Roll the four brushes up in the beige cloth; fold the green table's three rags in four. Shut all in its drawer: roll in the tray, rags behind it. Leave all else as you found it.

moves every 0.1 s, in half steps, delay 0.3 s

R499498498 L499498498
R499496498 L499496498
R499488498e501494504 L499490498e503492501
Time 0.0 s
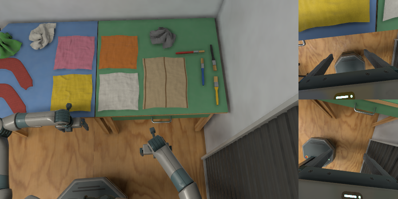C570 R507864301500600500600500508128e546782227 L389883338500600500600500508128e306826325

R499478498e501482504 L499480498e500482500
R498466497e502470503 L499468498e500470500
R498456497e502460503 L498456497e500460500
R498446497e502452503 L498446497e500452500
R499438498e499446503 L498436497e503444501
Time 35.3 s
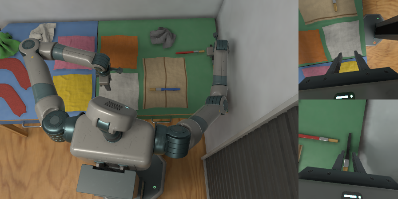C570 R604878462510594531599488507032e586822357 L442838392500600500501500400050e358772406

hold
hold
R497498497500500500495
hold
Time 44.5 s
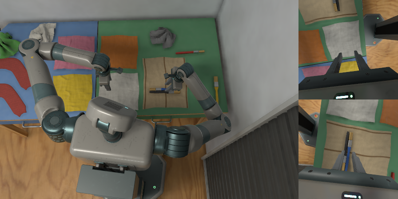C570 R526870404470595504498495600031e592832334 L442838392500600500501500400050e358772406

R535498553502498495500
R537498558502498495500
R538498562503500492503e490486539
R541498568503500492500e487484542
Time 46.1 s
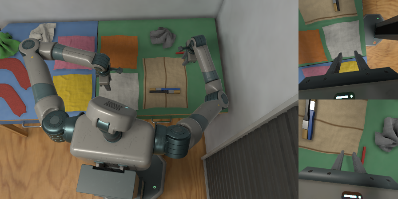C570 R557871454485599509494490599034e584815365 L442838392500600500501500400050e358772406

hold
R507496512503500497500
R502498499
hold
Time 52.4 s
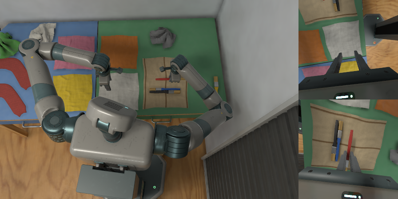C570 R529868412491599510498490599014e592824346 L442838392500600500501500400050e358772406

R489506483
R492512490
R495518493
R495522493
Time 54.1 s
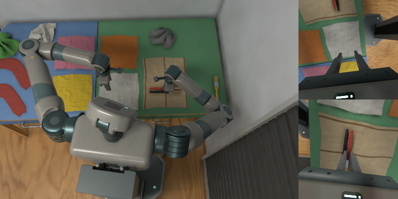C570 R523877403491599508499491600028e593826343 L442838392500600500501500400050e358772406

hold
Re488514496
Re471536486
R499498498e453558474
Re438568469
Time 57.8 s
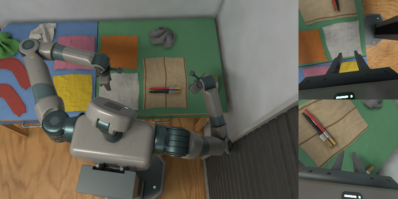C570 R569868407490592539578483560034e593840305 L442838392500600500501500400050e358772406

R560500484502534506500
R562500481502534506500
R562500481502536504500
R563500481502536504500
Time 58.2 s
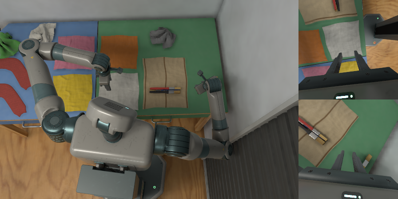C570 R579868406495591541588485545034e592841301 L442838392500600500501500400050e358772406

R563502479500536504500
R564502476500536504500
R563502474500536504503e489508485
R562502472500534504500e488508487
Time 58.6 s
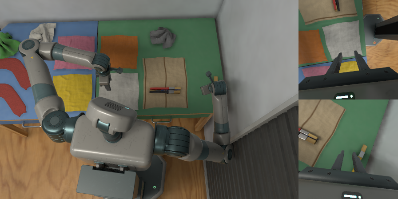C570 R589868403500591542596487526034e592841296 L442838392500600500501500400050e358772406

R558502474500532504500
R542500481501524502500
R521500489500514500500
hold
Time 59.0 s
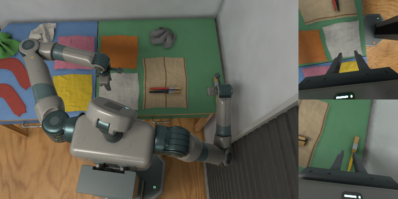C570 R601869398506591541600491504037e590842293 L442838392500600500501500400050e358772406

hold
hold
hold
R500510500500500500497
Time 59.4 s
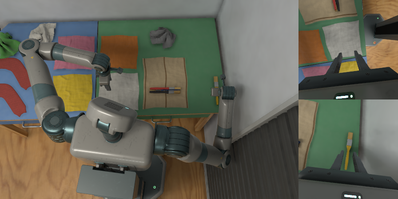C570 R604869397509591541600492498037e590843293 L442838392500600500501500400050e358772406

R503524501500500500495
R503534503
R503534503
R503532503
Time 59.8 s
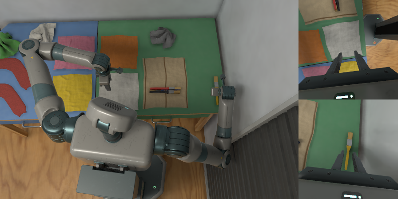C570 R604872398509591540600491498032e589843293 L442838392500600500501500400050e358772406

R502530504
R502528504
R502526504
R501518502
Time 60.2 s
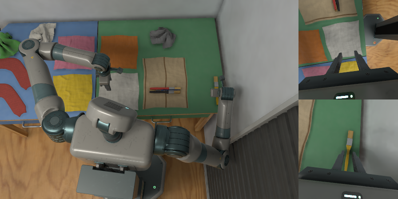C570 R605877398508591540600492498032e588844292 L442838392500600500501500400050e358772406

hold
hold
hold
R497496499500500500495
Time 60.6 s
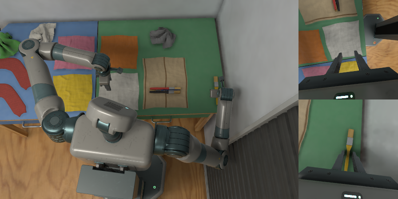C570 R605881399509591540600491498032e587845292 L442838392500600500501500400050e358772406

hold
R497496499500500500495
R499498498
R499498498500500500495
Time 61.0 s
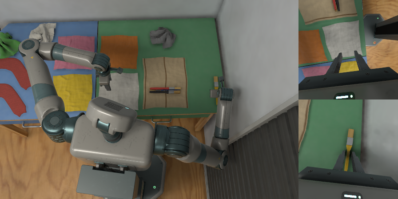C570 R605881399509591540600492498027e587845292 L442838392500600500501500400050e358772406

hold
R499498498500500500495
hold
R499498498500500500496
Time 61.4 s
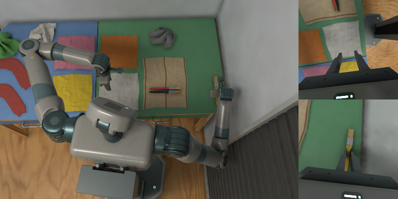C570 R605880399508591540600492498014e587845292 L442838392500600500501500400050e358772406

hold
R499498498502500499496
R499498498501500497505
hold
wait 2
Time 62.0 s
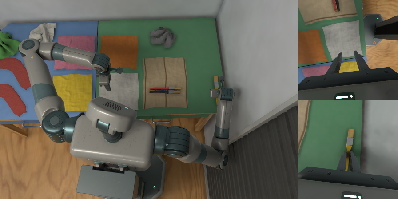C570 R605880399509591541600491498014e587845292 L442838392500600500501500400050e358772406

R493474499
R488454498
R480438499
R473442498
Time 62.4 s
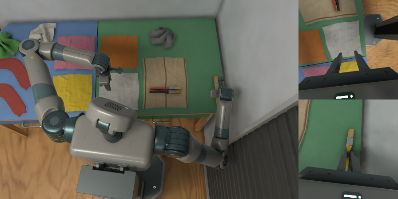C570 R605879399509591541600491498014e587845292 L442838392500600500501500400050e358772406

R462450498499494503500
R450460499499488503500
R434466501499478503500
R419472503501470502500e499502518
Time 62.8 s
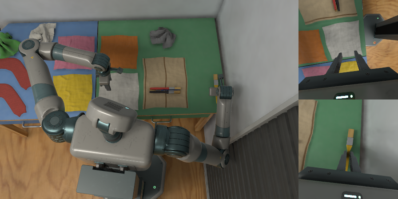C570 R600870399508591541600491500014e589843294 L442838392500600500501500400050e358772406

R409474505501462502500
R405478504501458502500
R406482504499456503500
R412488501499456503500
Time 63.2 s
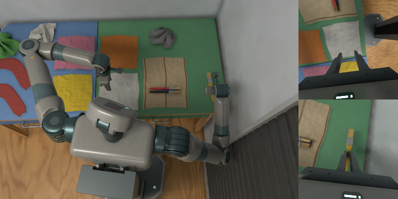C570 R587866400501591541598492516014e589843296 L442838392500600500501500400050e358772406

R420492500499458503500
R428496497501458502500
R432498498501458502500e502498516
R431498496501456502500e501498519
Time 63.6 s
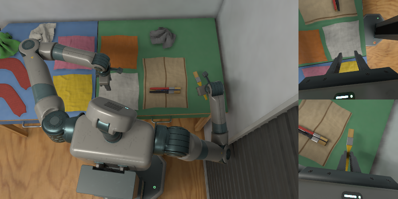C570 R575864400491591540592493538014e591842299 L442838392500600500501500400050e358772406

R432498498501454502500
R431498496498454501500
R434500497498452501500
R436500496498452501500
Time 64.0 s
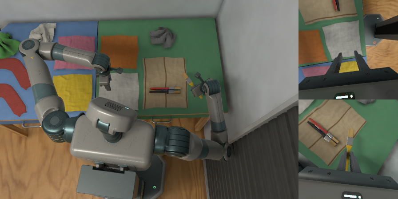C570 R563864400481591536580493559014e591841302 L442838392500600500501500400050e358772406

R436500496501450502500
R438500495501452502500
R439500494501452502500e494498539
R442500496500452500500e494496543
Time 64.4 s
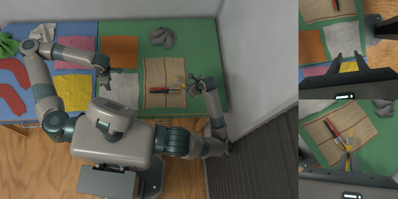C570 R553864400472591529561494579014e593840307 L442838392500600500501500400050e358772406

R442502496500454500500e504486546
R445502497500456500500e516474545
R448502495500460500500e514478544
R453502496498462501500
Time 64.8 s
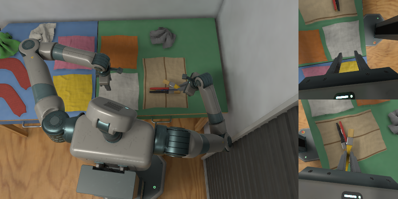C570 R543865399465591520537494593014e593839313 L442838392500600500501500400050e358772406

R457502494499466503500
R460502497501470502500
R464504495501474502500
R468506496500478500500
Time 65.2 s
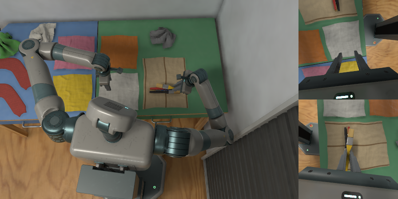C570 R535866399461591511515495599014e594836320 L442838392500600500501500400050e358772406

R475506497500484500500
R480506498500490500500
R484514498
R486524497
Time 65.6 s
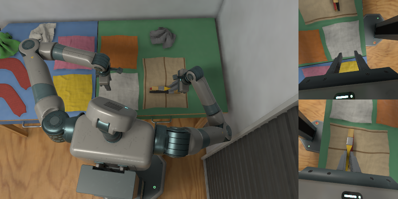C570 R529867399459591505501495600014e592836324 L442838392500600500501500400050e358772406

R490536496
R492542497
R497534497
hold
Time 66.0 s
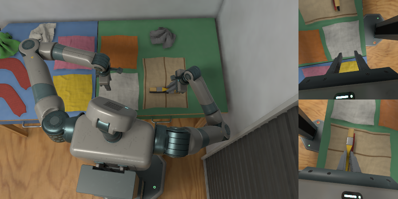C570 R527870399459591504499495600014e590838324 L442838392500600500501500400050e358772406

hold
hold
R499498498
hold
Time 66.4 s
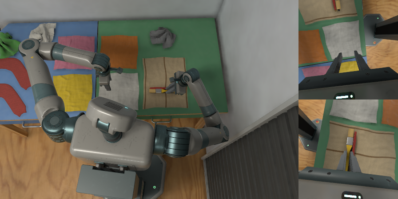C570 R526875398459591504499495600014e590839323 L442838392500600500501500400050e358772406

R499498498500500500516
hold
hold
hold
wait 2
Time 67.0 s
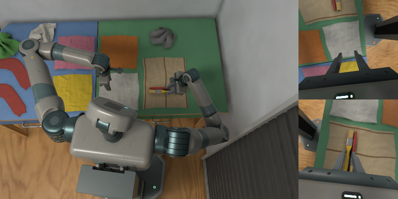C570 R526875398459591504499495600030e590839323 L442838392500600500501500400050e358772406

R499494498 L499494498
R499480498e493486503 L499482498e501478502
R499462498e494468502 L499462498e501460502
R499444498e495452504 L499444498e501444502
R499436498e499444507 L498436496e501440502
R499436498e499444507 L499436498e501442502
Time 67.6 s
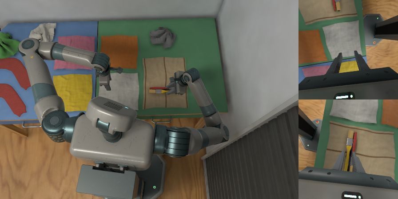C570 R526871398459591504499495600030e589837323 L442834392500600500501500400050e358769406

R499440498e500444506 L499440498e501444502
R499448498e499448503 L499448498e500450500
R499460498e496452500 L499462498e500458500
hold
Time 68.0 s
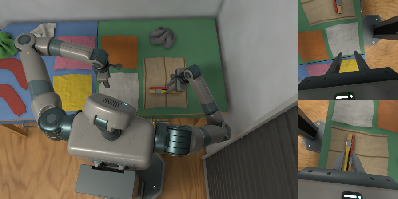C570 R526862398459591504499495600030e589828323 L442825392500600500501500400050e358759406

hold
hold
hold
hold
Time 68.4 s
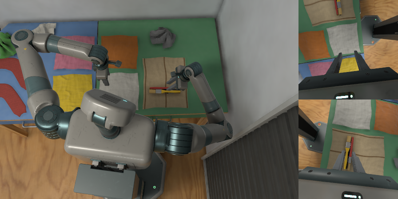C570 R526857398459591504499495600030e589822322 L442820392500600500501500400050e358754406

hold
hold
Re479514502
Re454534497
Re431548496
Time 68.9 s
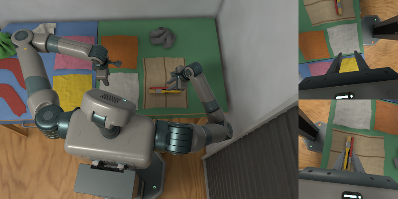C570 R526857398459591504499495600030e589822322 L442820392500600500501500400050e358754406

Re419552498
Re416550500
Re413548503
Re410544507
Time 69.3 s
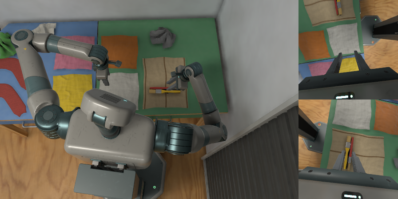C570 R526857398459591504499495600030e580828321 L442820392500600500501500400050e358754406

Re419536509
hold
hold
hold
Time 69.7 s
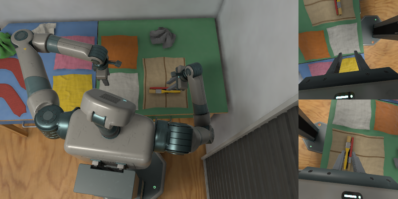C570 R526857398459591504499495600030e566836321 L442820392500600500501500400050e358754406

hold
R507508491500498496503e517494495 L527522491
R515516483500500494500e541486483 L550548486501500497500
R523524478499500492500e559478476 L572568481500500496500
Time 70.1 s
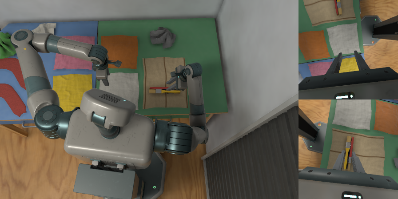C570 R526857398459591504499495600030e563837322 L442820392500600500501500400050e358754406

R529524475499500492500e567474473 L580574480501500493497
R528524473499500492500e567472475 L582574479
R525524472498500494503e566470475 L580574480501500493500
R524524473498500494500e564468478 L579574481
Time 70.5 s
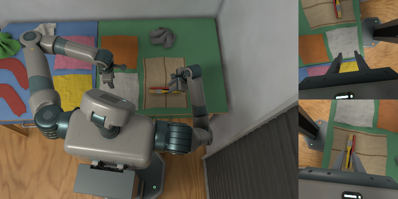C570 R529861396463593504499496600033e571834318 L451830390502600500501500400049e367762409

R524526475497500493500e563464481 L579574481501500493500
R524526475499500492500e560462482 L579574481
R526524474499500492500e556464484 L579574481501500493500
R526524474499500492500e543472483 L579574481501500493497
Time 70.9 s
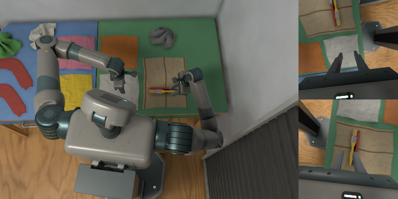C570 R534865392467594502499497600036e582829314 L465842387505600500501500400047e380773410

R524524475499500492504 L579574481501500493500
R522524476499500492500 L579574481501500493500
R522524476499500492500 L576574480500500494500
R524524473499500492500 L577574482500500494500
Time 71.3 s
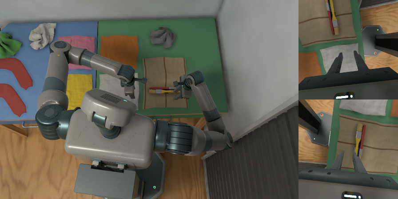C570 R538870388472596502499498600039e590824310 L478855384508600500501500400044e392783408

R524524473499500492500 L577574482501500493500
R524524475499500492500 L579574481501500493500
R522524476497500493503 L574570481501500493497
R515516483498500494500 L553548487
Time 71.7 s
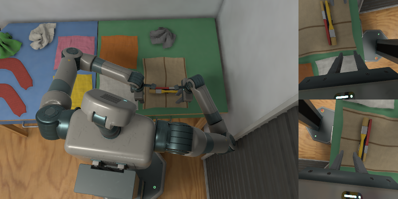C570 R543874384476597501499499600040e592823306 L491868382511599500501500400044e403792405

R509508490
hold
hold
R497498499
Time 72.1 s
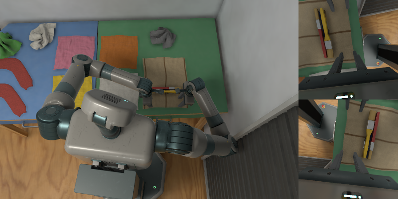C570 R546878381479598500498500600043e593822304 L502877379513599500501500400041e411799401

hold
hold
hold
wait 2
L497498497
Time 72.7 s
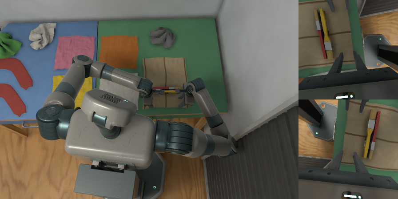C570 R546878381479598500498500600043e593822303 L502877379514599501501501400041e411799400

R496498500
hold
hold
L497498499
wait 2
R498502496 L497504499
R498508496 L497510499
R498514496 L497516499
R498516496 L499516498
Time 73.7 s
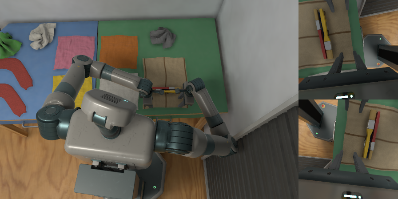C570 R545878381479598500498500600043e593822304 L501878379514599501501501400041e411799400

R498516496 L499516498
R498514496 L498514496
R497510499 L498510496
hold
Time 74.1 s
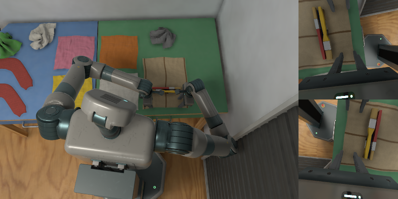C570 R546881380479598500499500600043e593823303 L501881379514599501501501400041e411801400

hold
R497500499500500500497
R497498499500500500509
hold
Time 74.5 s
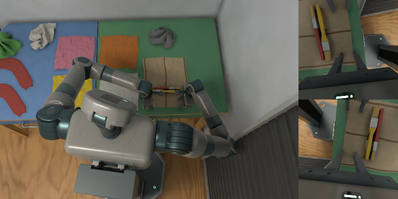C570 R546882380479598500498500600043e592823303 L501882379514599501501501400041e411801399

hold
L497498499
hold
hold
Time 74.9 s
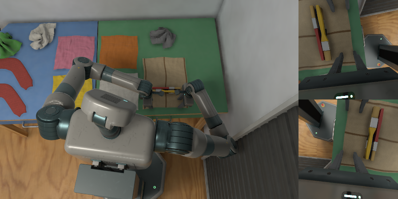C570 R545882380479598500498500600042e592823303 L501882379514599501501501400041e411801399

R499500498 L497500499
R499502498502500499494 L497500499500500500496
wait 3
R497502499500500500496 L500500500500500500496
R498502501
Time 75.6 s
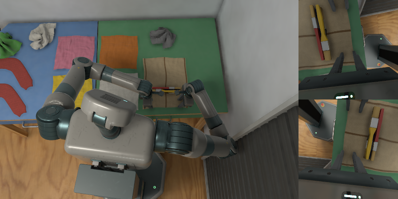C570 R546882380479598500498500600036e592823302 L501882379514599501501501400037e411801399

R498502501500500500494 L498498501500500500495
R499502503 L498498501
R499502503500500500496 L499498503500500500495
L499498503
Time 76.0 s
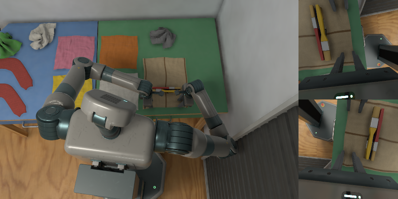C570 R546882381479598500498500600026e592823303 L501882379514599501501500400028e411801399

R499502503500500500495 L499498503500500500496
R497502503 L497498503
R498502505500500500495 L498498505500500500495
R498502505 L498498505
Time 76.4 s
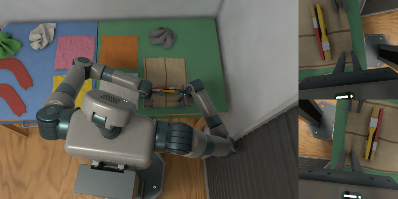C570 R546882381479598500498500600017e592823303 L501882380513599500501500400019e411801399

R498502505502500499497 L498498505500500500496
R498502505 L498500505
R499502507502500499497 L499498507502500499497
R497502508500500500500 L499498507
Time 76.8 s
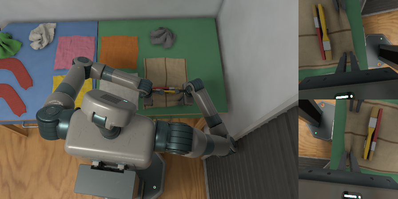C570 R546882382479598500498500600009e592823304 L501882381513599500501500400010e411801399

R497502510500500500497 L499498509499500498497
R497502510 L497500510
R497502510 L497500510500500500500
hold
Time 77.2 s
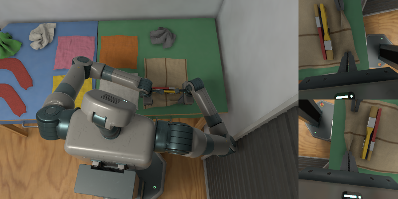C570 R546882383479598500498500600002e592823305 L501882382514599501501501400000e410800400

L499498503
R498502501
hold
hold
